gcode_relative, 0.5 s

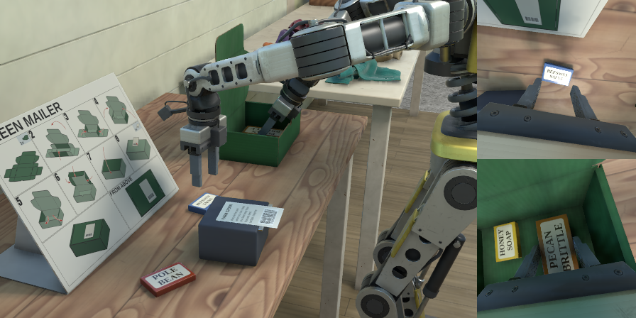R 485 -46 26, 55 4 -84, 7 -100 0, 62. L 466 383 78, 0 -1 -100, -10 -99 1, 55. Base. Camera -26 1405 612, 35 -85 -40, -93 -38 0

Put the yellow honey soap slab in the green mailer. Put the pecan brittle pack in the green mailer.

T1 G91 G1 X1.0 Y0.4 Z-3.8 A0.0 B0.0 C0.0 S60.2
T2 G91 G1 X0.2 Y0.2 Z-0.4
